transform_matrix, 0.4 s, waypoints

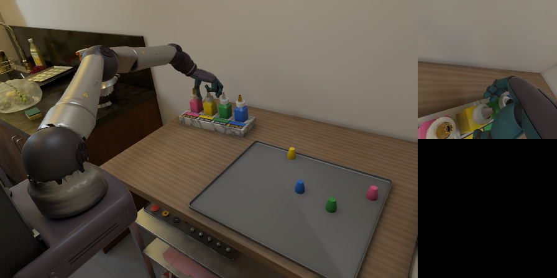R 771 205 122, 3 -2 -100, 76 -65 4, 57, tips 15 10 124, 24 83 125, 6 83 125, -10 40 66, -21 39 59. Base. Camera -98 -552 627, 63 57 -53, 62 -78 -11
matrix: 0.649 0.760 0.026 0.771 0.761 -0.649 -0.024 0.205 -0.001 0.035 -0.999 0.122; gripper: 0.057; thumb: 0.015 0.010 0.124; index: 0.024 0.083 0.125; middle: 0.006 0.083 0.125; ring: -0.010 0.040 0.066; little: -0.021 0.039 0.059
base: 0.000 0.000 0.000

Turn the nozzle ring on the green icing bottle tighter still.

matrix: 0.172 0.984 0.037 0.772 0.985 -0.172 -0.003 0.183 0.004 0.037 -0.999 0.145; gripper: 0.058
